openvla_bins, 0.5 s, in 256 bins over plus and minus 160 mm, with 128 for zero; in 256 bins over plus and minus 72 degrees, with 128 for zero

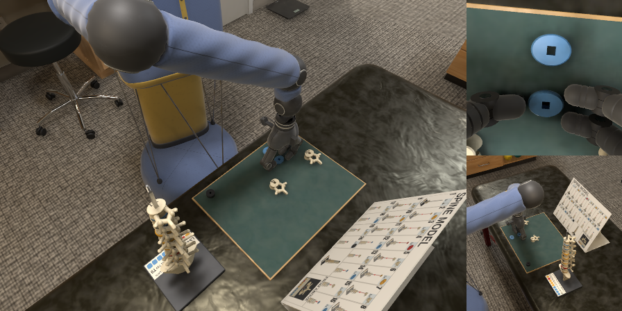R 154 17 1076, 2 61 79, 72 -55 41, 36, tips 0 -30 158, 15 29 160, -15 28 160. Base. Camera 1551, -3 -61 -79

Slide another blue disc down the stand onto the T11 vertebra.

128 128 128 128 128 128 53 128 130 128 128 126 127 128 126 128 128 128 128
